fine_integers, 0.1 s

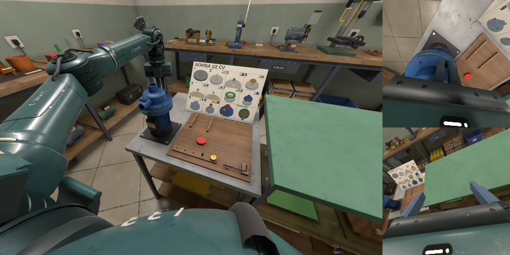R 214 -502 483, 86 4 -50, -4 -99 -14, 110. L 602 363 210, 0 -1 -100, 40 -92 1, 9. Base. Head 20 42. Camera 107 29 494, 69 26 -67, 35 -94 0
21393,-50201,48291,-26291,1551,-15065,11000,60197,36301,20984,30653,6348,-57,902,0,0,0,3547,7410

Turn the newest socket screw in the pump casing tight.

21406,-50189,48292,-26297,1549,-15060,11000,60282,35905,20984,31282,-1665,42,0,-2,21,1,3528,7405
